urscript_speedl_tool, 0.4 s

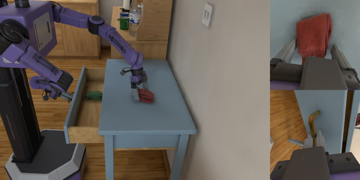R -367 787 1167, 85 52 5, 52 -86 3, 12. L 64 677 1067, 22 97 -13, -52 0 -85, 94. Base. Camera 1440, 2 52 85, 100 -4 0

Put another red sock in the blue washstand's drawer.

speedl(in_tool([0.000, 0.000, 0.000, 0.00, 0.00, 0.00]), a=5) # right
rq_move(255) # right
speedl(in_tool([-0.003, -0.001, 0.015, 0.00, 0.00, 0.00]), a=5) # left
rq_move(0) # left
set_base([0.000, 0.000, 0.000])
